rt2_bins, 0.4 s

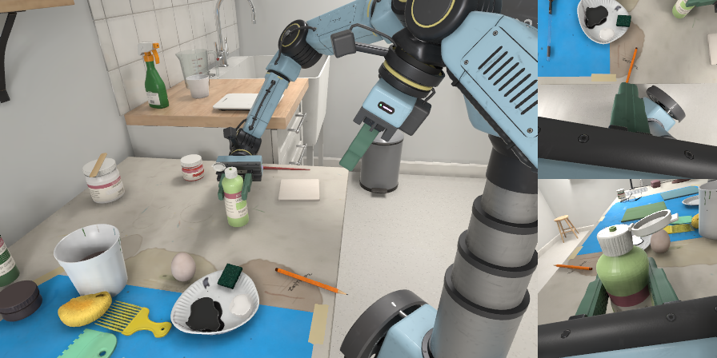R 409 -384 89, 59 79 -16, 80 -60 1, 42. L 361 -62 284, 25 -39 -89, -84 -54 0, 0. Camera 675 268 506, -43 -77 -48, -85 52 -7

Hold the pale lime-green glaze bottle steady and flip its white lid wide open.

0 128 128 128 128 128 128 47 128 128 128 128 128 128 254
